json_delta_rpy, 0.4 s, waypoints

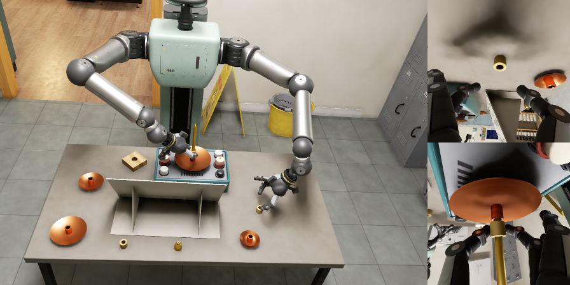R 411 55 148, -38 61 -69, -86 -51 2, 21, tips 0 -22 145, 23 79 145, 0 17 146, -23 85 143. L 606 344 73, 0 -51 -86, 100 0 0, 62, tips 0 41 139, 23 -98 133, 0 -39 141, -23 -102 129. Base. Camera 1627 -4 1245, -76 9 -65, 4 99 9

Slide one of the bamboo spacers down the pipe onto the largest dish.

{"right": {"position": {"x": -0.3, "y": -1.2, "z": -6.7}, "rotation": {"roll": -0.1, "pitch": -0.2, "yaw": -0.1}, "grip": 0.00, "thumb": {"thumb_x": 0.0, "thumb_y": 6.6, "thumb_z": -2.1}, "index": {"index_x": 0.0, "index_y": -1.3, "index_z": 0.1}, "middle": {"middle_x": 0.0, "middle_y": -9.7, "middle_z": -3.2}, "ring": {"ring_x": 0.0, "ring_y": 1.9, "ring_z": -1.4}}, "left": {"position": {"x": 0.1, "y": -0.7, "z": 0.8}, "thumb": {"thumb_x": 0.0, "thumb_y": -0.2, "thumb_z": 0.9}, "index": {"index_x": 0.0, "index_y": -4.6, "index_z": -4.6}, "middle": {"middle_x": 0.0, "middle_y": -0.1, "middle_z": -0.4}, "ring": {"ring_x": 0.0, "ring_y": 0.1, "ring_z": 0.8}}, "base": {"forward": 0.6, "left": -0.1, "turn_left": 0.0}}
